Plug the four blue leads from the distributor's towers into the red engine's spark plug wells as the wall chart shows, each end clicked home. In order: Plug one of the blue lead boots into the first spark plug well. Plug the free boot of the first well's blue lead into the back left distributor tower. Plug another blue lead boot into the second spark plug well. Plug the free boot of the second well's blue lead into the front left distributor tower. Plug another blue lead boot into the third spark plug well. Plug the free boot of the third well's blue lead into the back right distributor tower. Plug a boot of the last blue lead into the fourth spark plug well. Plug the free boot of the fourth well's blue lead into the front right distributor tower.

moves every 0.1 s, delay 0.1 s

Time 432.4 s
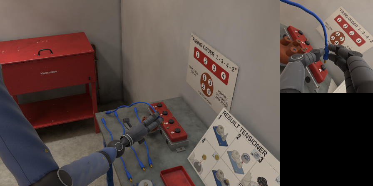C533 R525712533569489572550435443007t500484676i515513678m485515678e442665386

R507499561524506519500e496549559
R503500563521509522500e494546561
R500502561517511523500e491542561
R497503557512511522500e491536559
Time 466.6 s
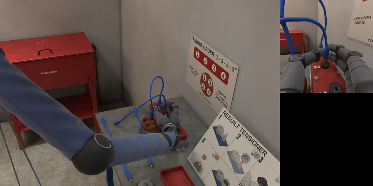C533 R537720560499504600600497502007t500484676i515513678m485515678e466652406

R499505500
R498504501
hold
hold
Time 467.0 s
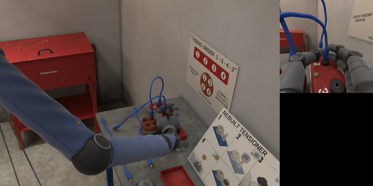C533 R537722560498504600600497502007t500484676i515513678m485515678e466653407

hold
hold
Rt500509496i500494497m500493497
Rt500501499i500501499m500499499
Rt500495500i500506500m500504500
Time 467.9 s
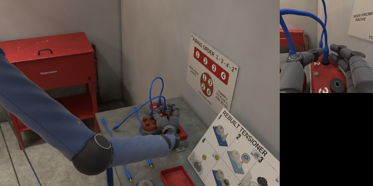C533 R537723560499505600600497502019t500479677i515520678m485520678e466653407

R500496502492500502500t500504500i500496500m500496500
R499496502491500501500t500505500i500495500m500494500
R499498501492500501500t500501500i500495500m500494500
R500498501495500501500t500498500i500495500m500498500
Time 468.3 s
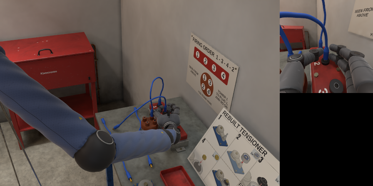C533 R538722560499516599600500501013t500481677i515516678m485517679e469647405

Ri500495500m500500499
Ri500495500
Ri500495500
Rt500501500i500498500
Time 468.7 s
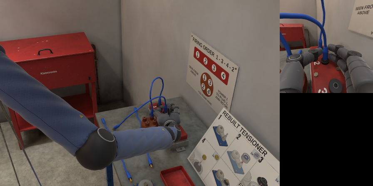C533 R538722560499517598600500501013t500478677i515512678m485516678e469646405

Rt500509497i500495497m500495498
Rt500515494i500491495m500490496
Rt500518492i500488494m500487495
hold
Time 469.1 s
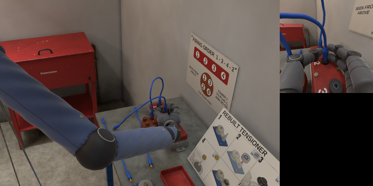C533 R538722560498518598600500501009t500481676i515510678m485514677e469646405

Rt500517493i500487495m500488496
R499498501497500500500
R499498502494500501500t500517493
R499499502494500501500t500518493i500486494m500487495
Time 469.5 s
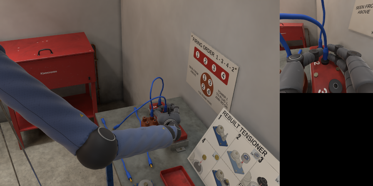C533 R538722561499522598600501501008t500481676i515510678m485514677e470644405

R499502502495500500500
R499505502497500500500
R499509501
R499511500
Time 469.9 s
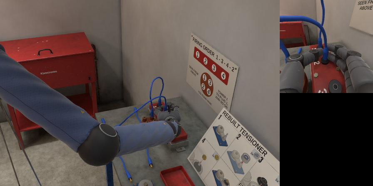C533 R538723561498525597600501501008t500481676i515510678m485514677e471642406

R498512500e501504506
R498510500
hold
hold
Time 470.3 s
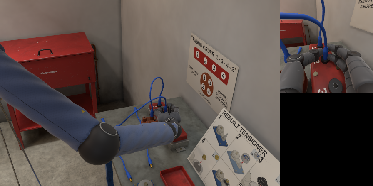C533 R538724561498525597600501502008t500481676i515510678m485513677e472643407

R498503500
R499498500
R499497500t500513495i500492496m500492497
Rt500505499i500502499m500500499
Rt500499500i500509500m500505501
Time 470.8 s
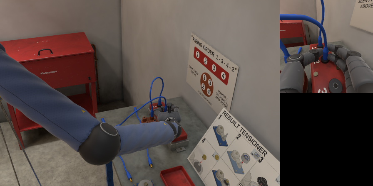C533 R538724561498526597600502501008t500481676i515510678m485514677e472642406

Rt500498501i500509501m500506501
R499498501t500498500i500508501m500505501
R499498500t500496500i500506500m500506500
R499495492t500495500i500505500
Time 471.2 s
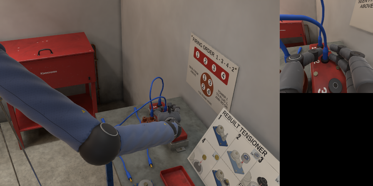C533 R538724561498526597600502501018t500479677i515519678m485519678e472642406

R498491482t500495500
R496487470500502500500t500498500
R493487464500504501500t500497500i500504500m500504500e488488468
R483492466501510503500t500498500
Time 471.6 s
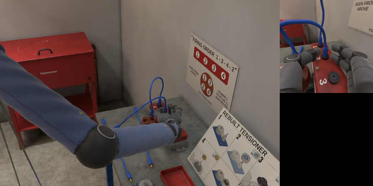C533 R538720551501526597600502499027t500474677i515523678m485523678e468637395

R473498472502517505500
R464502473502523506500i500501500e467504457
R460503471503526507500e465504459
R458503473505528507500e465510467
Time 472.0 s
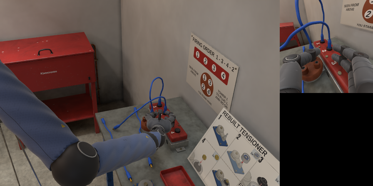C533 R527720538524525594596510472032t500472677i515527678m485527678e454638376

R457505476505528506500e467517476
R460505484505528506500e472525488
R463506494505528507500e477535501
R466507508505527509500e482545516
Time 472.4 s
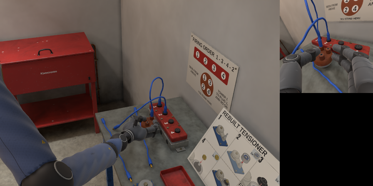C533 R511722529557524578576522438032t500472677i515527678m485527678e442646370

R469507518504526509500e484555530
R475507529504524509500e486561541
R479508536504521510500e486563551
R482507540504519510500e485560556
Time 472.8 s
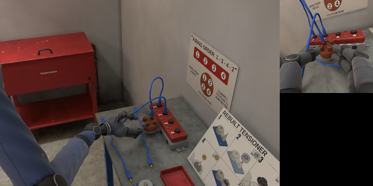C533 R500725536577530556545536418032t500472677i515527678m485527678e437670385

R484506540504517509500e484555560
R485506540504515508500e483551563
R486506540505515507500e481548566
R486507541506515507500t500501499e478546570
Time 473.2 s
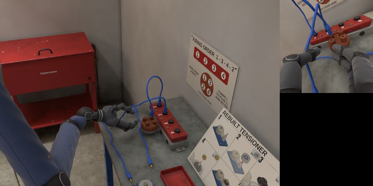C533 R495728550583538542523545414032t500472677i515527678m485527678e432686404

R486506541506515507500e476541573
R486506541506515507500e474536574
R485506543507515506500t500499500e472531577
R485506543507514505500t500499501e466528576
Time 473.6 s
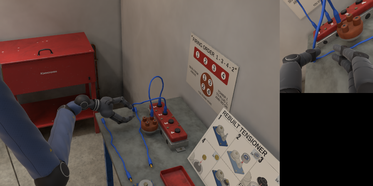C533 R489732568586544527497556417031t500473676i515527678m485527678e420706441

R486505540507513505500e453527570
R488504534506512504500e447524561
R491503524504509502500e458516545
R494502516503506501500e473508529
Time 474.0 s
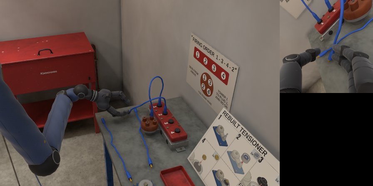C533 R484735583586548516479563425032t500472677i515527678m485527678e401716465

R497500508e488503514
R498499504
hold
hold
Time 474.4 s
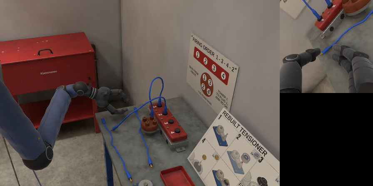C533 R483735586586549514475564427032t500472677i515527678m485527678e398717469

hold
hold
hold
R500496499502500502500e496501498
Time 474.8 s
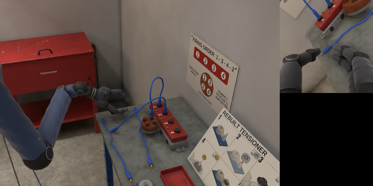C533 R483735586586549514476564427032t500472677i515527678m485527678e398717469

R501492497504500505500e490503496
R501487495507500508500e484505493
R502483494510500510500e479506492
R503482493512500511500e477506490
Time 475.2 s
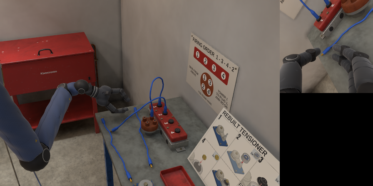C533 R484732584582555518469567432032t500472677i515527678m485527678e391719467

R504482492512500511500
R505485493510501512500
R507489495508502513500
R507494499506504514500e505498512
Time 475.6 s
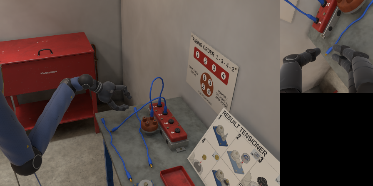C533 R486726581571565527456571444032t500472677i515527678m485527678e388720465

R507497501504505516500e512496521
R508501503503506518500e530491522
R508504505502507520500e551485514
R509507505502508520500e551483509
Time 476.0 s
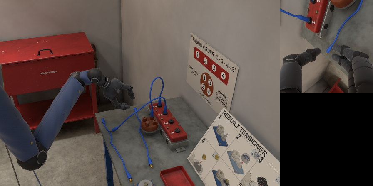C533 R489726581558577527439563452032t500472677i515527678m485527678e394718471

R510507505503509521500e532486516
R509508506504510522500e506494529
R508507507505511522500e489499538
R507508506507511520500e484499542
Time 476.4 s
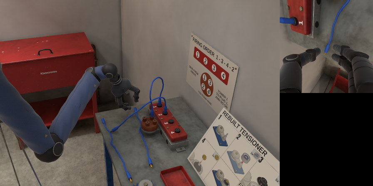C533 R494731584532591525414540467032t500472677i515527678m485527678e406713482

R506507504507510517500e485498541
R504506503506508512500e488497532
R503503502504505507500
R501501501502503503500
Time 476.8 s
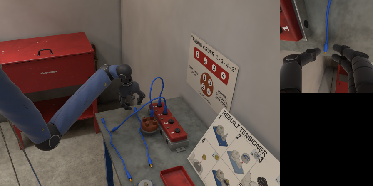C533 R496734586516594531404522481032t500472677i515527678m485527678e401712493

hold
hold
hold
R500507505
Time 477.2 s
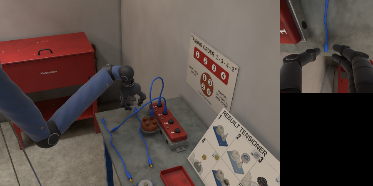C533 R496735586514594533403520484032t500472677i515527678m485527678e400712495

R501514508
R499514507
hold
R499501500
